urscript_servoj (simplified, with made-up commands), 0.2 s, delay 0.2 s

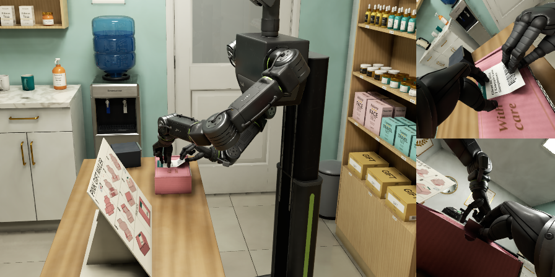R joints -32 14 -30 100 46 51 -39, 339 -120 90, 89 3 -45, 45 -12 89, 0, tips 13 35 104, 19 45 105, 5 45 105, -9 36 47, -18 35 42. L joints 53 12 -86 86 60 -52 -12, 410 -111 86, 0 8 -100, -10 99 8, 43, tips 13 -11 105, 20 -67 105, 5 -66 105, -8 -34 55, -18 -33 50. Torso joints 887. Base. Camera 802 1561 768, -30 -90 -32, -95 31 1
right: servoj([-0.5577, 0.2530, -0.5261, 1.7456, 0.8102, 0.8820, -0.6841])
right: rq_move(255)
right: set_thumb([0.013, 0.035, 0.104])
right: set_index([0.019, 0.045, 0.105])
right: set_middle([0.005, 0.045, 0.105])
right: set_ring([-0.009, 0.036, 0.047])
right: set_little([-0.018, 0.035, 0.042])
left: servoj([0.9293, 0.2030, -1.4978, 1.5040, 1.0521, -0.9149, -0.2077])
left: rq_move(119)
left: set_thumb([0.013, -0.011, 0.105])
left: set_index([0.020, -0.067, 0.105])
left: set_middle([0.005, -0.066, 0.105])
left: set_ring([-0.008, -0.034, 0.055])
left: set_little([-0.018, -0.033, 0.050])
set_torso([0.887])
set_base([0.000, 0.000, 0.0000])

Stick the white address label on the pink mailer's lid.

right: servoj([-0.5734, 0.2561, -0.5144, 1.7892, 0.8206, 0.8558, -0.7043])
right: rq_move(215)
right: set_thumb([0.012, 0.024, 0.104])
right: set_index([0.019, 0.054, 0.105])
right: set_middle([0.005, 0.054, 0.105])
right: set_ring([-0.009, 0.036, 0.049])
right: set_little([-0.018, 0.035, 0.043])
left: servoj([0.9280, 0.1968, -1.5036, 1.4870, 1.0528, -0.9196, -0.2117])
left: rq_move(104)
left: set_thumb([0.013, -0.011, 0.104])
left: set_index([0.020, -0.069, 0.105])
left: set_middle([0.005, -0.072, 0.107])
left: set_ring([-0.009, -0.034, 0.056])
left: set_little([-0.018, -0.032, 0.050])
set_base([0.000, 0.000, -0.0001])
